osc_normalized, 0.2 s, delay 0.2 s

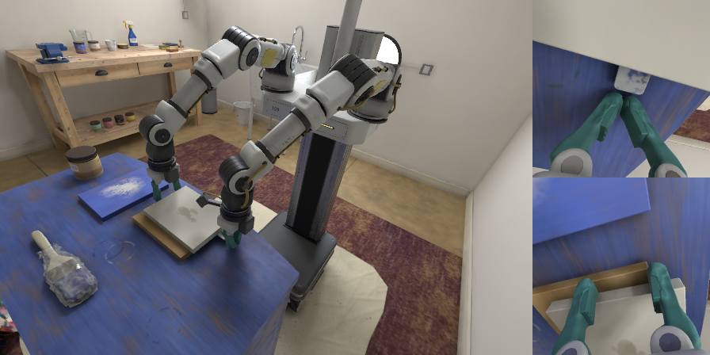R 588 -177 888, 0 0 -100, -100 0 0, 50. L 587 80 874, 5 1 -100, -100 0 -5, 0. Camera 892 350 1357, -69 -44 -57, -59 80 9

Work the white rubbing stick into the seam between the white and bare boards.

[0.000, 0.000, 0.000, 0.000, 0.000, 0.000, -0.39, 0.001, -0.057, -0.005, 0.000, 0.000, 0.000, 0.99]
